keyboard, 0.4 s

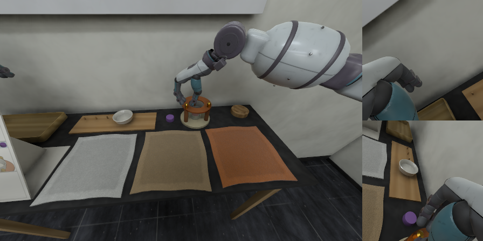R 26 282 436, 0 100 0, -91 0 41, 21, tips 22 37 153, 30 79 154, 5 79 155. L -597 154 346, 0 100 0, 9 0 -100, 119, tips 21 13 152, 30 -130 154, 6 -130 154. Base. Head -5 42. Camera 414, 0 67 74, 100 0 0

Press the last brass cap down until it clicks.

R> a1 f10 x1
